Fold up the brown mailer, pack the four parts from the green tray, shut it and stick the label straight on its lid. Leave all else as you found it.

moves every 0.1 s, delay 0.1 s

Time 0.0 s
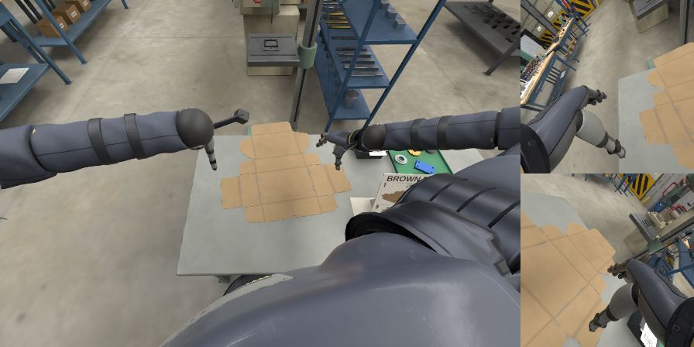C558 R567655361500600500457500590096t515488623i521606624m504606625r487607622l472604602e625556300 L466621339500600500543500410096t515512623i521394624m504394625r487393622l472396602e405557280 E474558

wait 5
R487494496
R474488491499499500500
R463483488499498499500
R455479485499498499500
R446475482498498499500
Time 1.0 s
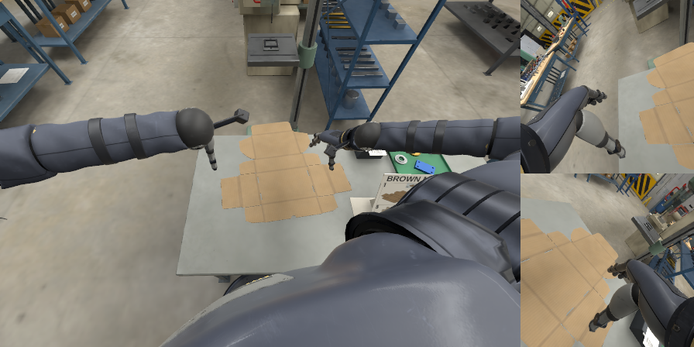C558 R555649357501600499455501589096t515488623i521606624m504606625r487607622l472604602e626569295 L466621340500600500543500410096t515512623i521394624m504394625r487393622l472396602e405557280 E474558

R442474481498497499500
R442474482498497499500
R445475483498498499500
R451478485498498499500
R460481487499498499500
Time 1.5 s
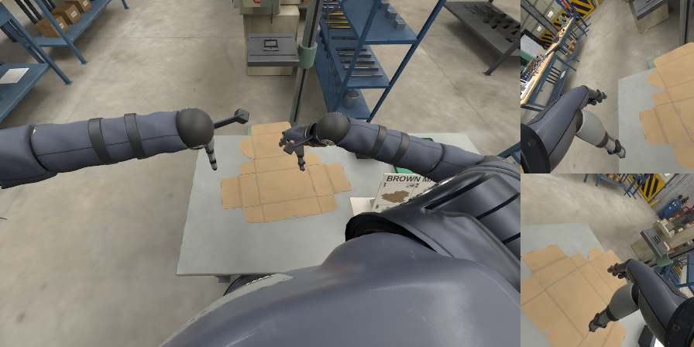C558 R524636347502600495451505587096t515488623i521606624m504606625r487607622l472604602e609597302 L466621340500600500543500410096t515512623i521394624m504394625r487393622l472396602e405557280 E474558

R470486490
R479490493499499500500
R490495496
R498499499
R500500500
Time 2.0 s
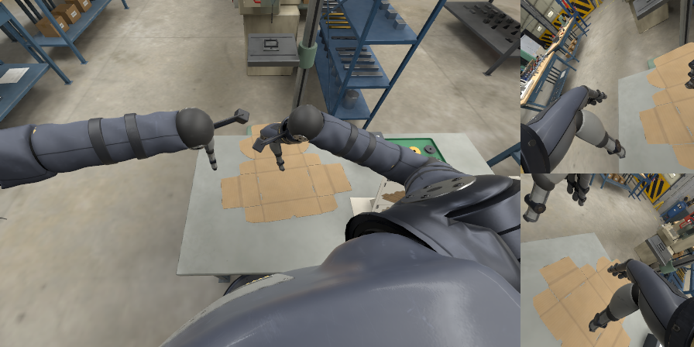C558 R512630343504600494450507586096t515488623i521606624m504606625r487607622l472604602e599603307 L466621340500600500543500410096t515512623i521394624m504394625r487393622l472396602e406557280 E474558

hold
hold
B499500495
B497500488
B494500478
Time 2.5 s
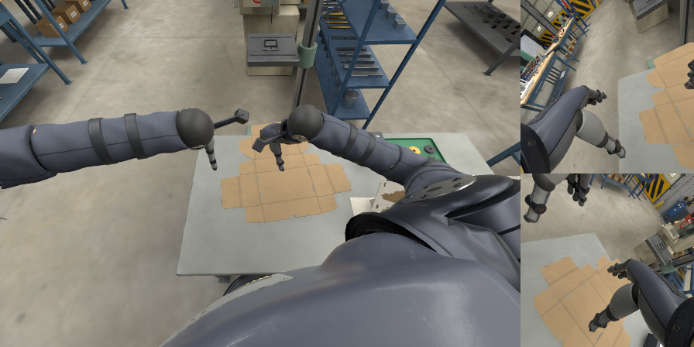C558 R512630343503600494450507586096t515488623i521606624m504606625r487607622l472604602e600603306 L466621340500600500543500410096t515512623i521394624m504394625r487393622l472396602e406557280 E474558

L502499499 B492500469
R503499499 B490500461
L502499499 B489500453
B487501446
L501500500 B485501440
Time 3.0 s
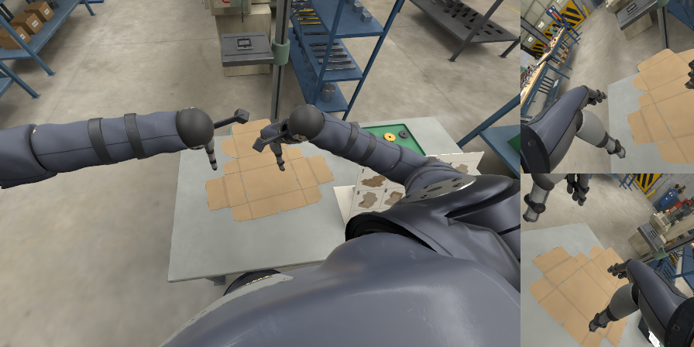C558 R513630343503600494450507586096t515488623i521606624m504606625r487607622l472604602e601603304 L466621340500600500543500410096t515512623i521394624m504394625r487393622l472396602e407557282 E474558

B483501435
B482501430
B481501425
R501500499 B480501422
B480502420
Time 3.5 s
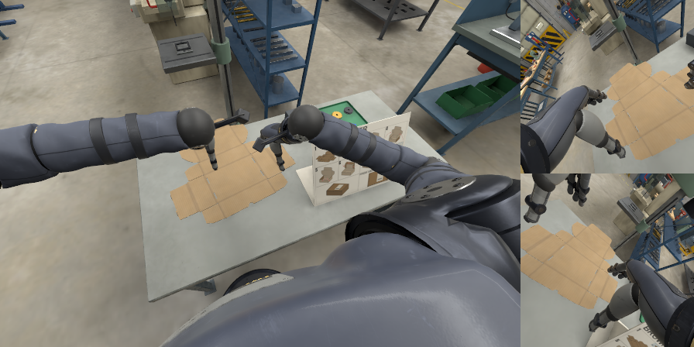C558 R513630343503600494450507586096t515488623i521606624m504606625r487607622l472604602e602603303 L466621340500600500543500410096t515512623i521394624m504394625r487393622l472396602e408557282 E474558

B479502419
R500499499 B479502420
B480502421
B481502422
B481502425
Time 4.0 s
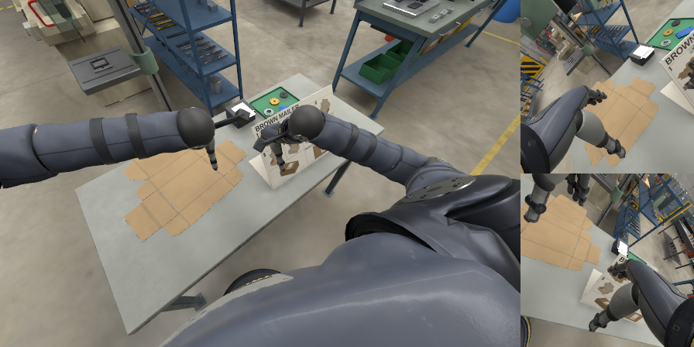C558 R513630343503600494450507586096t515488623i521606624m504606625r487607622l472604602e602603303 L466621340500600500543500410096t515512623i521394624m504394625r487393622l472396602e408557282 E474558

B481501430
B483501434
B485501439
B486501444
B487501452
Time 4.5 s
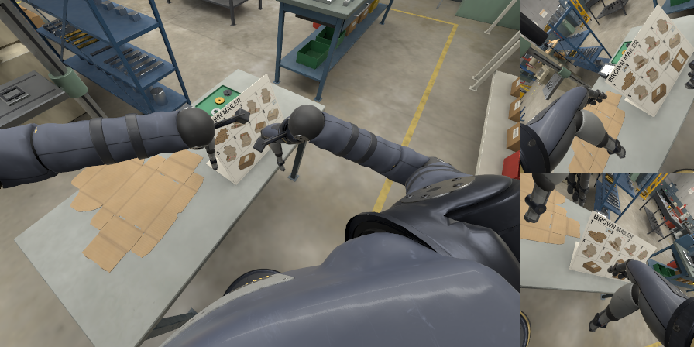C558 R513630343503600494450507586096t515488623i521606624m504606625r487607622l472604602e601603304 L466621340500600500543500410096t515512623i521394624m504394625r487393622l472396602e407557282 E474558

R498500500 B490501460
B492501468
L498500500 B494501476
B496500485
R498500500 L497500500
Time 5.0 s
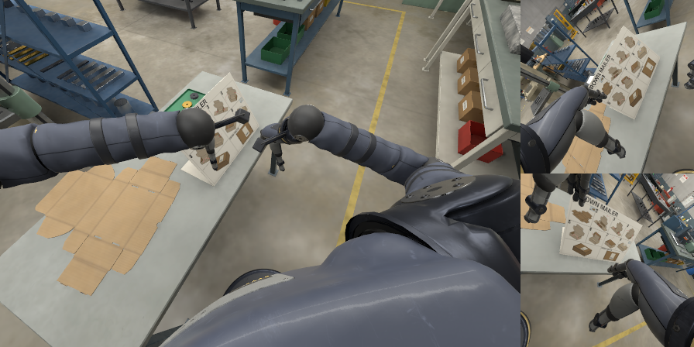C558 R512630343503600494450507586096t515488623i521606624m504606625r487607622l472604602e599603306 L466621340500600500543500410096t515512623i521394624m504394625r487393622l472396602e406557281 E474558

B494500504
B482500515
B469500528
R501497494 B458499540
L502496492 B448498549
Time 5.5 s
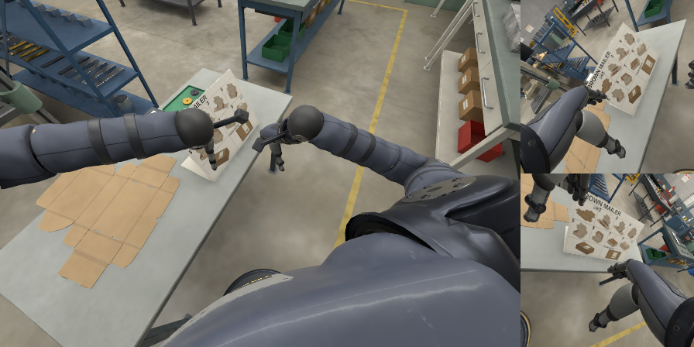C558 R512630342503600493450507586096t515488623i521606624m504606625r487607622l472604602e599603304 L466621339500600499543499410096t515512623i521394624m504394625r487393622l472396602e406557274 E474558

B442497554
L499499498 B439497555
B439497554
B443497551
L502500501 B450497545
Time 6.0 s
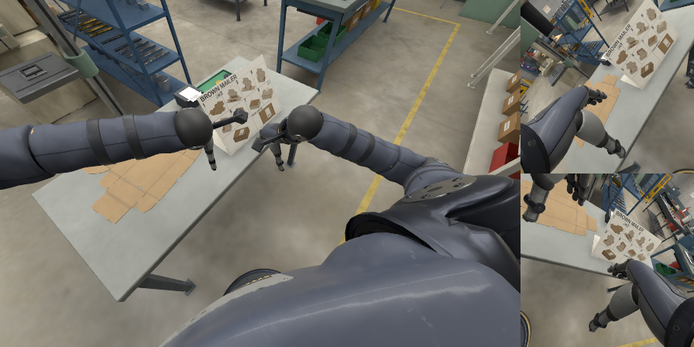C558 R512630343503600494450507586096t515488623i521606624m504606625r487607622l472604602e598603306 L465620339500600500543500410096t515512623i521394624m504394625r487393622l472396602e405557275 E474558

B459498535
B471499524
R500502504 L500502504 B484499513
B498499506
L500503505 B512499509
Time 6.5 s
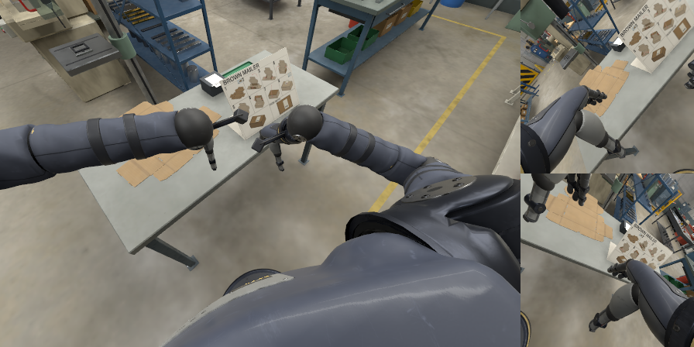C558 R512630344503600495450506586096t515488623i521606624m504606625r487607622l472604602e598603309 L465620340500600501543500410096t515512623i521394624m504394625r487393622l472396602e405558282 E474558

B526500520
B538500532
L494502503 B547501540
B555502547
B560502551
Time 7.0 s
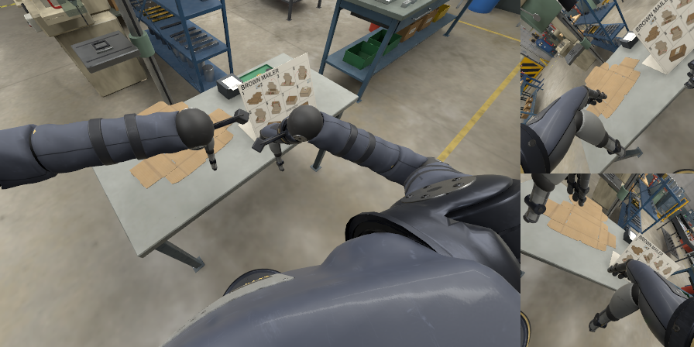C558 R512630343503600494450507586096t515488623i521606624m504606625r487607622l472604602e595603312 L465621340500600500543500410096t515512623i521394624m504394625r487393622l472396602e402557281 E474558

R498500501 L499500500 B562502552
R499500500 B561503552
B557503550
B550502543
B541501534
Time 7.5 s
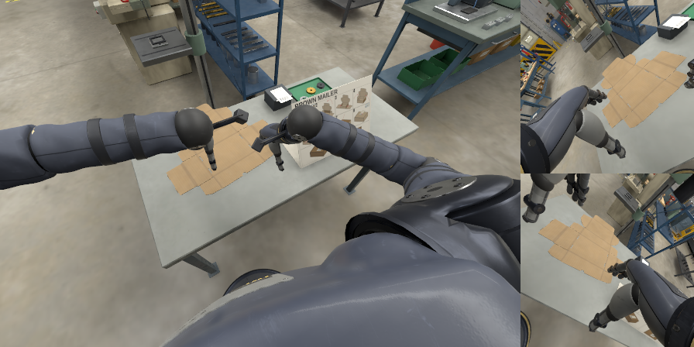C558 R512630343503600494450507586096t515488623i521606624m504606625r487607622l472604602e596603309 L465621339500600500543500410096t515512623i521394624m504394625r487393622l472396602e403557280 E474558

B530501525
B518501516
R504498496 L504498497
hold
L503498497
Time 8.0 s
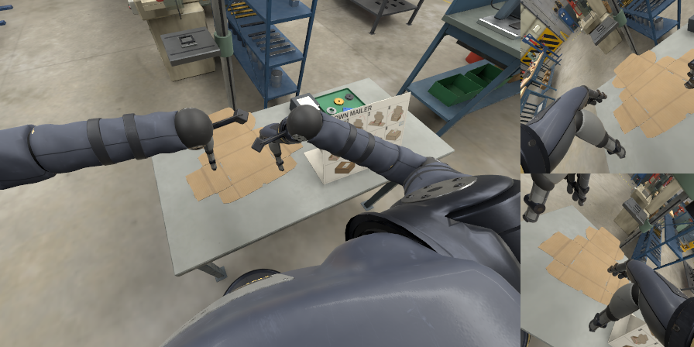C558 R512630343504600494450507586096t515488623i521606624m504606625r487607622l472604602e599603306 L466621339500600500543500410096t515512623i521394624m504394625r487393622l472396602e406557279 E474558

hold
hold
hold
hold
hold
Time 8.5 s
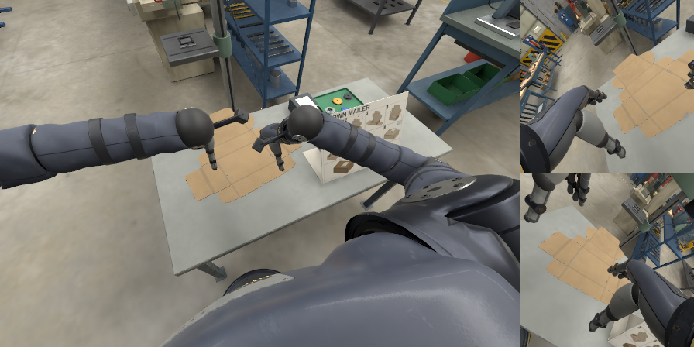C558 R512630343503600494450507586096t515488623i521606624m504606625r487607622l472604602e599603306 L466621339500600500543500410096t515512623i521394624m504394625r487393622l472396602e406557280 E474558

hold
hold
R500501500 L500501500 B500500500
R499505501e500505500 L499505501e500505500
R500511500e500511500 L500511500e500511500
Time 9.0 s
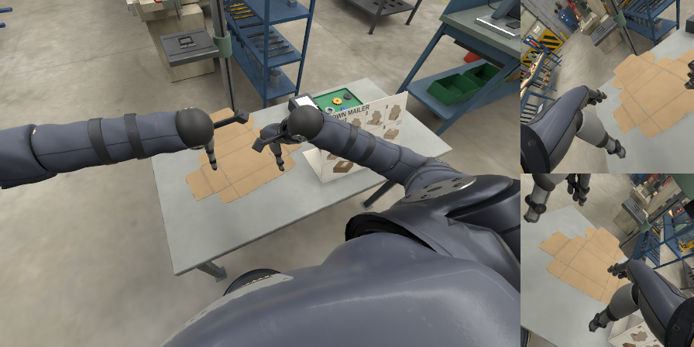C558 R512630343503600494450507586096t515488623i521606624m504606625r487607622l472604602e599604307 L466621340500600500543500410096t515512623i521394624m504394625r487393622l472396602e405558280 E474558

R500517499e500517500 L500517499e500517500
R500521500e500520499 L500521499e500521500
R500524500e500521498 L500525500e500523500
R500523500e501520499 L500523501e500521500
R500522500e500520500 L500522500e500521500
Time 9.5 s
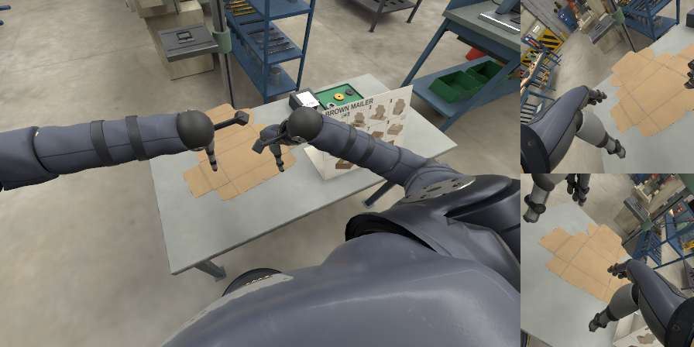C558 R512632343503600494449507586096t515488623i521606624m504606625r487607622l472604602e599605306 L466623340500600500543500410096t515512623i521394624m504394625r487393622l472396602e405560280 E474558

R500519500e500520500 L500519500e500520500
R500519499e500520500 L500519499e500520500
R500520499e500520500 L500519499e500520500
R500521500e500520500 L500520500e500520500
R500520500e500520500 L500520500e500520500
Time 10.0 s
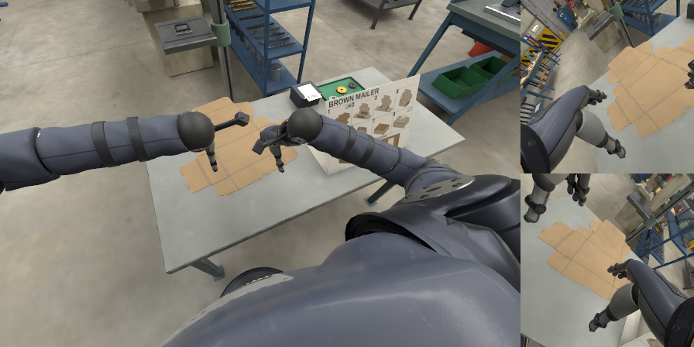C558 R512632343503600494450507586096t515488623i521606624m504606625r487607622l472604602e599605306 L466622339500600500543500410096t515512623i521394624m504394625r487393622l472396602e405560280 E474558

R500519500e500520500 L500520500e500520500
R500518500e500520500 L500519500e500519500
R500519500e500520500 L500518500e500519500
R500520499e500520500 L500519500e500520500
R500520499e500520500 L500520500e500520500
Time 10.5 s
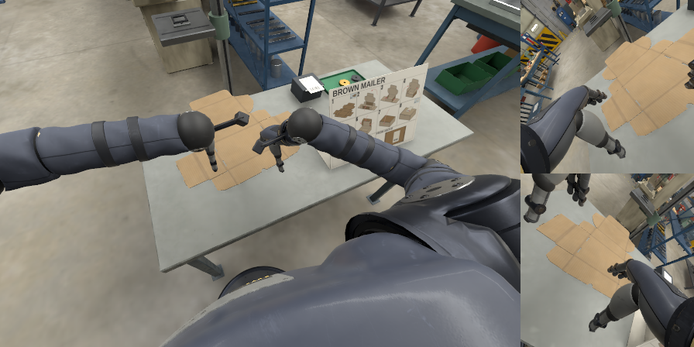C558 R512632343503600494450507586096t515488623i521606624m504606625r487607622l472604602e599605306 L466622340500600500543500410096t515512623i521394624m504394625r487393622l472396602e406560280 E474558

R500517500e500519501 L500518500e500518500
R500512500e499518503 L500512499e499515500
R500506500 L500505499
hold
hold
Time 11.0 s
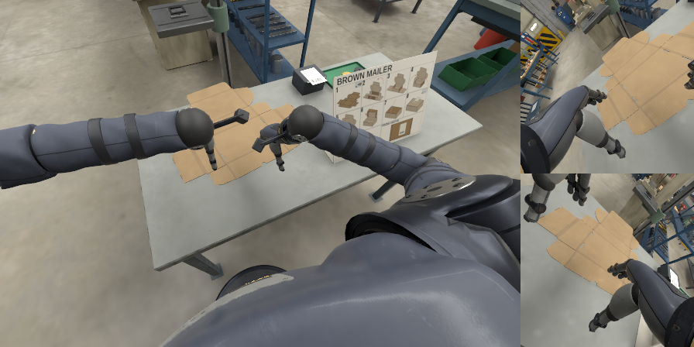C558 R512630343503600494450507586096t515488623i521606624m504606625r487607622l472604602e599603307 L466620339500600500543500410096t515512623i521394624m504394625r487393622l472396602e405557280 E474558

hold
L500501500
hold
E512500
E538500
E568500
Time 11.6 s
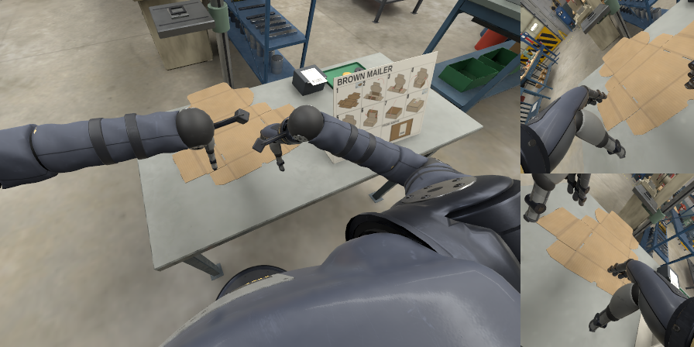C558 R515630343503600494452507587096t515488623i521606624m504606625r487607622l472604602e600603304 L468621340500600500541500409096t515512623i521394624m504394625r487393622l472396602e407558283 E476558

E587500
E585500
E562501
hold
hold
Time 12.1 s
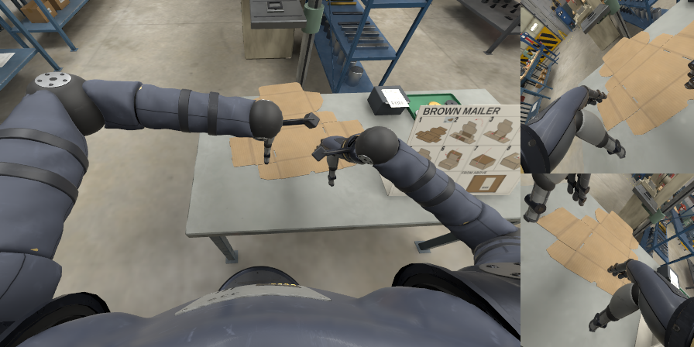C558 R557630330501600493489507599096t515488623i521606624m504606625r487607622l472604602e621603262 L513621346500600500503500400096t515512623i521394624m504394625r487393622l472396602e434558316 E498559

hold
hold
hold
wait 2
Le499514499
Le497534496
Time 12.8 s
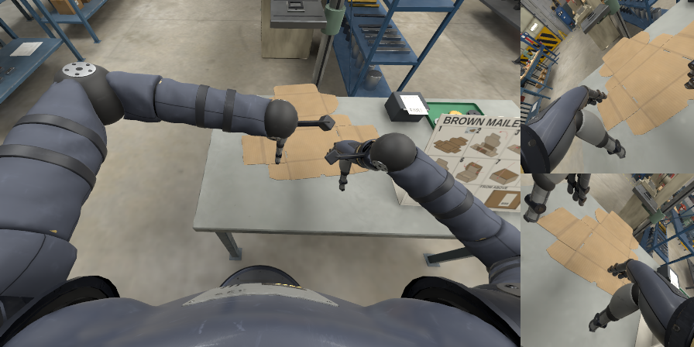C558 R560630329500600493492507599096t515488623i521606624m504606625r487607622l472604602e622604258 L516620346500600500500500400096t515512623i521394624m504394625r487393622l472396602e436560318 E500559

L500501500e497547492
L500500500e500549489
Le503549486
Le506546484
Le510544482
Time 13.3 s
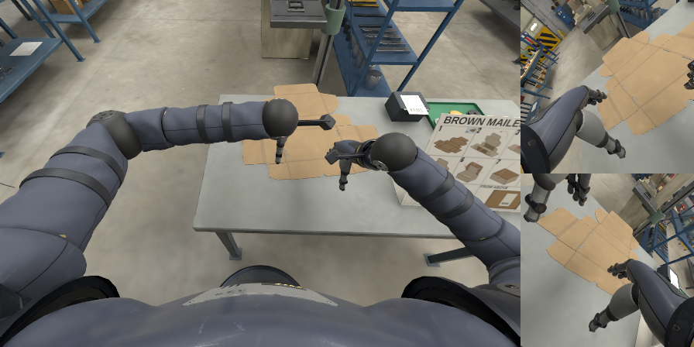C558 R560630329500600493492507599096t515488623i521606624m504606625r487607622l472604602e622603258 L516620345500600500500500400096t515512623i521394624m504394625r487393622l472396602e437585312 E500559

Le513541481
Le516539479
Le519537477
Le522534475
Le524531474
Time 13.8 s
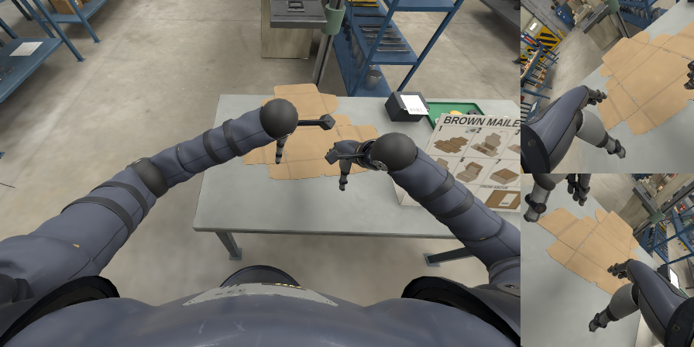C558 R560630329500600493492507599096t515488623i521606624m504606625r487607622l472604602e622603258 L516620346500600500500500400096t515512623i521394624m504394625r487393622l472396602e446606300 E500559

Le527528473
Le528525472
Le520515480
hold
hold
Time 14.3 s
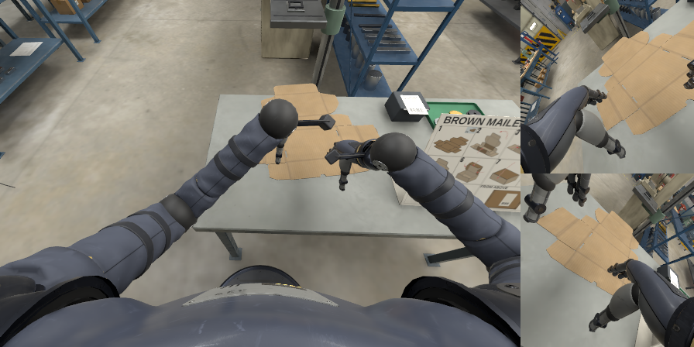C558 R560630329500600493492507599096t515488623i521606624m504606625r487607622l472604602e622603258 L516621346500600500500500400096t515512623i521394624m504394625r487393622l472396602e457616289 E500559

hold
Re494508498 L500500500
Re485520494
Re477528492
Re472529491
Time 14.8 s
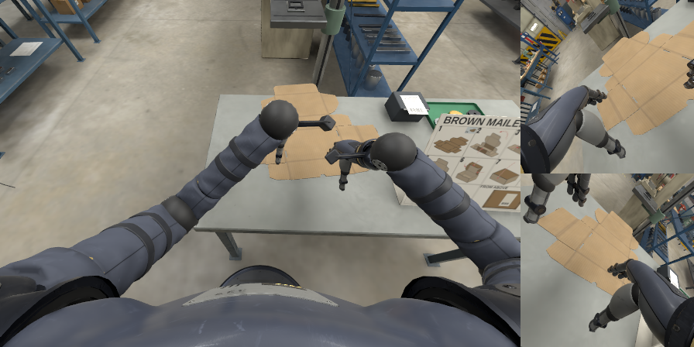C558 R560630329500600493492507599096t515488623i521606624m504606625r487607622l472604602e616610256 L516621346500600500500500400096t515512623i521394624m504394625r487393622l472396602e457616289 E500559

Re469528492
Re467526493
Re465525494
Re472518496
hold
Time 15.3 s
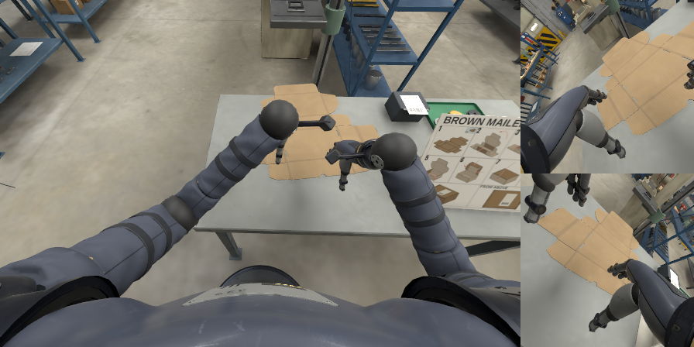C558 R560630329500600493492507599096t515488623i521606624m504606625r487607622l472604602e599624252 L516621345500600500500500400096t515512623i521394624m504394625r487393622l472396602e457616289 E500559

hold
hold
Lt507496501i500497499m500499500
Lt537474501i501491496m500491499r500496499
Lt558443487i503475486m500478495r499487495l497496497
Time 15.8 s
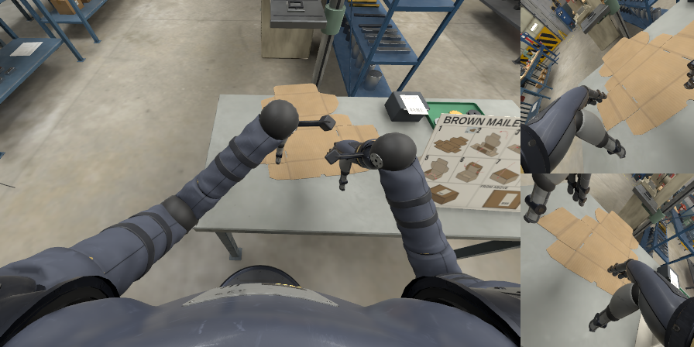C558 R560630329500600493492507599096t515488623i521606624m504606625r487607622l472604602e599624252 L516620345500600500500500400096t520509624i521393624m504393625r487393622l472396602e457616289 E500559

Lt550418467i505470479m500461483r497472485l494491493
Lt509413453i505473478m500465479r496470480l490484486
Lt485439464i503484485r496479484l491484485
Li501492491m500491491r498490490l494489489
Lt489489493i500496495r499495495l497495494
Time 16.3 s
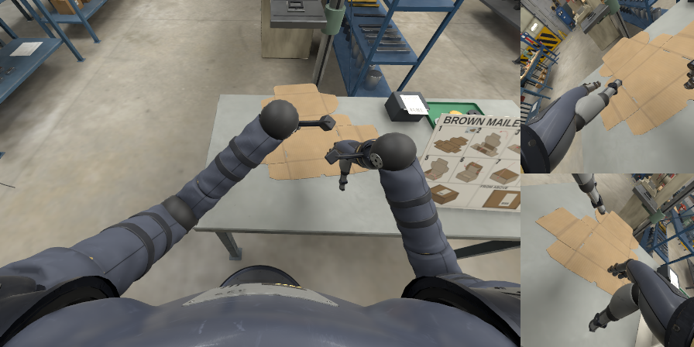C558 R560630329500600493492507599096t515488623i521606624m504606625r487607622l472604602e599624252 L516620346500600500500500400034t566403578i527359601m504349604r483359601l462381590e457616289 E500559

Lt492495498i500498497l498497496
Rt507504501i500503499m500501500 Ll499497497
Rt537527501i501509496m500509499r500504499
Rt558557487i503525486m500522495r498513495l497504497 Lt501500500
Rt550581467i505530479m500538483r496528485l494509493 Ll500501500
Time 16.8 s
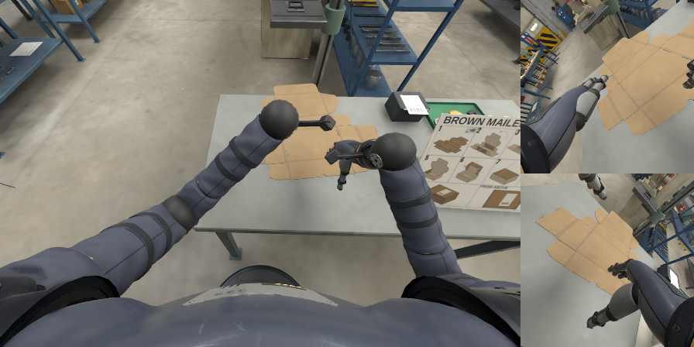C558 R560630329500600493492507599095t539502625i522611622m504612625r487609621l472605602e599624252 L516620345500600500500500400030t556396574i527356597m504346602r483355597l460376585e457616289 E500559

Rt510587453i505527478m500535479r496531480l490516486 Ll500501501
Rt485561464i503516485r497521484l491516485
Ri501508491m501509491r498511489l494511489 Lt498499500
Rt486510496i500504495r499504495l497505494
Rt492504499i500502497l498503496
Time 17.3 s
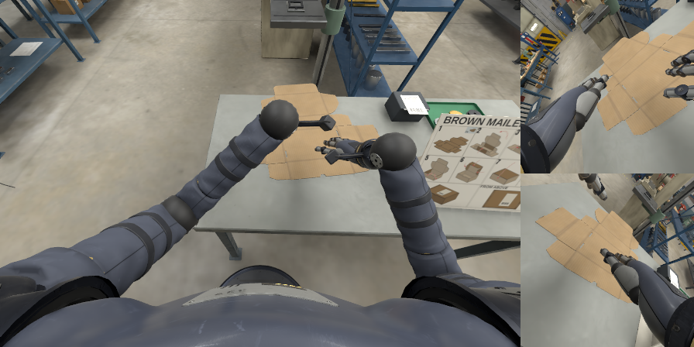C558 R560630329500600493492507599032t562600576i527642599m504652603r482644599l461621588e599624252 L516621345500600500500500400030t557396574i527356597m504346602r483355597l460377585e457616289 E500559

R505503507499501500500l499503497 L498505504499500500500t501500500
R513507518498502500500 L494513511497500500500e489496506
R521512530498504500500t499501499 L491521518495499500500e485495508
R527516539497505500500t500501499 L489526523494499500500t499500500e489497505
R532520546496506500500l500499501 L488531525494499499500e493499502
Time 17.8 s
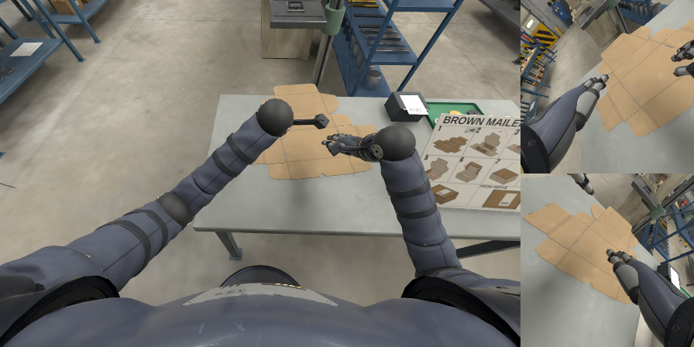C558 R567634338500600490496510599030t555603575i527644597m505653602r482645597l460624584e599622258 L514627351500600495501495400030t558397574i527356597m504346602r483355597l460377585e453615291 E500559

R536521551496507500500 L486533528494499499500
R537522553496507500500 L485534529493499500500
R538522554496507500500t501500500 L486533528493499500500t498499500
R537522552497507500500 L488531525494499500500t500499500
R535520549497506500500t501500500 L490527521496499500500
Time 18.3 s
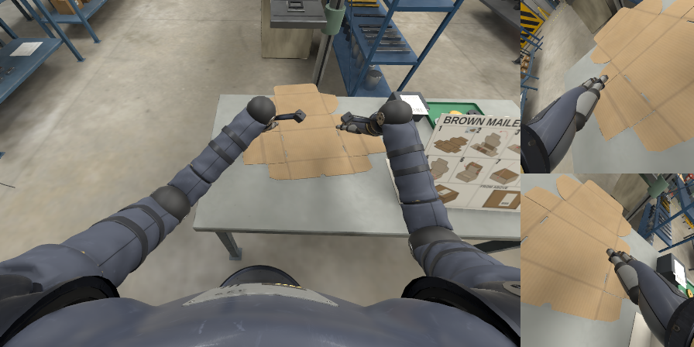C558 R586646366497598480508520598030t557604575i527644597m505653602r482645597l460623585e597614278 L506645365500598481502481402030t555396574i527356597m504346602r483355597l460377585e452612294 E500559

R529517541498505499500t499500500 L492522515497499500500t500500501
R523515533499505499500 L494518511498499500500t501500500
R516515522499503499500t499500500 L497516507
R508516512500501499500 L498515503500500500500e498498502
R504516505501501499500 L499514500t499500500e495498502
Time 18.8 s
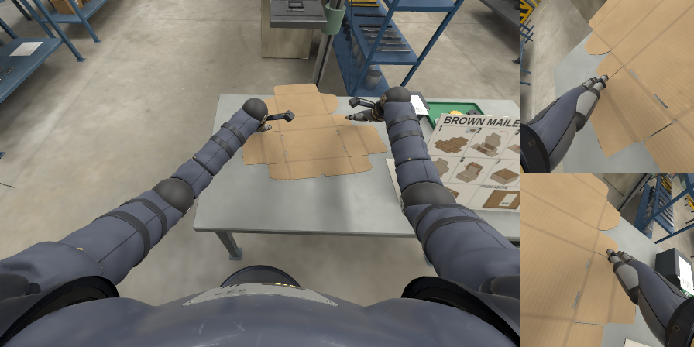C558 R599655384496597475516525596030t556604574i527644597m505653602r482645597l460623585e592604293 L503657372500597476504476403030t557396574i527356597m504346602r483355597l460377585e454609296 E500559

R501516502 L499512500e496499502
R500512501 L500508500e498500501
L499504500m501501501
Rm500499502
hold
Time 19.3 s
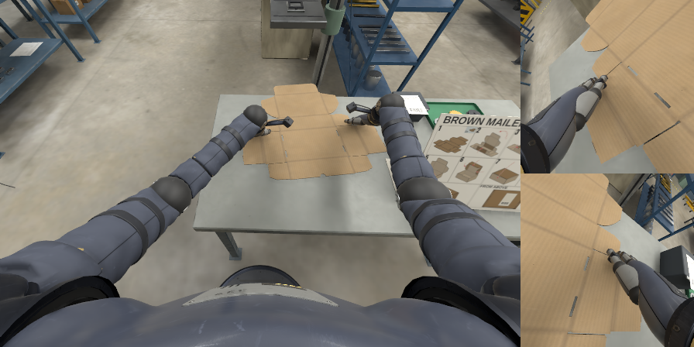C558 R600660385496597477517523596030t556604574i527644597m505654601r482645597l460623585e591604294 L503661373500597477503477403030t556396574i527356597m504346601r483355597l460377585e452609297 E500559

R500502500
R496503496m499499501 L501503495
R490504489 L502504488m500502502
R486504488 L497504487
R483502493m501496504 L489503491m501504505
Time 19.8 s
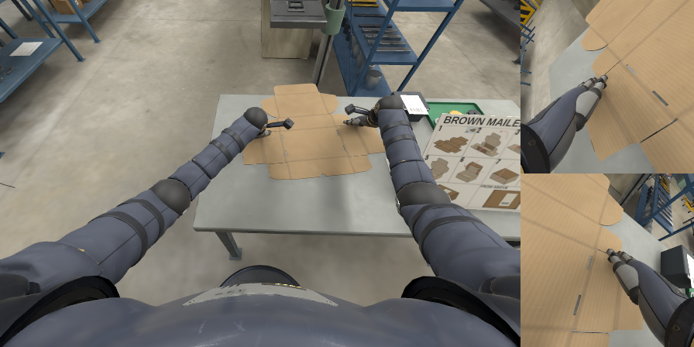C558 R598661383496597478517523596031t556604574i527644597m503656599r482645597l460623585e591607291 L503661370500597478504478403031t556396574i527356597m504344599r483355597l460377585e451611295 E500559

R480502497m502496505 L482502495m500504505
R477502497m503496505 L477503497m499504505
R475502494m504496505 L474503496498501500500m498505506
R473502490m504495506 L471502493m497506507
R471502484498498501500m505495506 L466503489497502500500m496506507
